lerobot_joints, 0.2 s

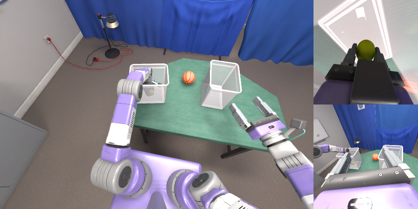R joints 42 -23 -7 144 85 67 43, 343 -264 459, 88 46 -7, 46 -89 -1, 94. L joints -3 71 -18 57 1 49 63, 613 179 41, 5 -6 -100, 91 -41 7, 53. Torso joints 231. Camera 35 13 894, 49 10 -87, 19 -98 0
{"right_j1.pos": 41.5, "right_j2.pos": -22.9, "right_j3.pos": -6.6, "right_j4.pos": 144.4, "right_j5.pos": 85.5, "right_j6.pos": 66.9, "right_j7.pos": 43.3, "right_grip.pos": 100, "left_j1.pos": -3.5, "left_j2.pos": 71.4, "left_j3.pos": -18.2, "left_j4.pos": 56.8, "left_j5.pos": 1.3, "left_j6.pos": 49.4, "left_j7.pos": 62.6, "left_grip.pos": 56, "t1.pos": 231.3}

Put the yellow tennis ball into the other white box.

{"right_j1.pos": 40.3, "right_j2.pos": -21.0, "right_j3.pos": -3.5, "right_j4.pos": 142.7, "right_j5.pos": 84.8, "right_j6.pos": 64.0, "right_j7.pos": 48.1, "right_grip.pos": 93, "left_j1.pos": -5.2, "left_j2.pos": 66.3, "left_j3.pos": -18.5, "left_j4.pos": 62.1, "left_j5.pos": 1.2, "left_j6.pos": 46.7, "left_j7.pos": 62.5, "left_grip.pos": 53, "t1.pos": 231.3}
